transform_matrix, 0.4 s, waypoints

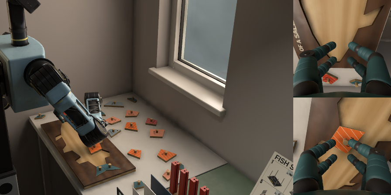R 341 -18 888, 0 0 -100, -91 -40 0, 23, tips 19 -20 131, 19 20 131, -19 19 131, -19 -19 131. L 288 220 904, 0 0 -100, -100 0 0, 23, tips 19 20 131, 19 -20 131, -19 -20 131, -19 19 131. Base. Camera -289 -1410 1872, 50 74 -44, 84 -54 3
right matrix: 0.404 -0.915 0.002 0.341 -0.915 -0.404 -0.002 -0.018 0.003 -0.001 -1.000 0.888; gripper: 0.023; thumb: 0.019 -0.020 0.131; index: 0.019 0.020 0.131; middle: -0.019 0.019 0.131; ring: -0.019 -0.019 0.131
left matrix: 0.003 -1.000 0.003 0.288 -1.000 -0.003 -0.002 0.220 0.002 -0.003 -1.000 0.904; gripper: 0.023; thumb: 0.019 0.020 0.131; index: 0.019 -0.020 0.131; middle: -0.019 -0.020 0.131; ring: -0.019 0.019 0.131
base: 0.000 0.000 0.000

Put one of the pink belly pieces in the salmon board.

right matrix: -0.076 -0.997 0.008 0.453 -0.997 0.076 0.000 -0.067 0.000 -0.008 -1.000 0.890; index: 0.019 0.019 0.131
left matrix: 0.003 -1.000 0.004 0.288 -1.000 -0.003 0.000 0.220 0.000 -0.004 -1.000 0.904; thumb: 0.019 0.019 0.131; index: 0.019 -0.019 0.131; middle: -0.019 -0.019 0.131
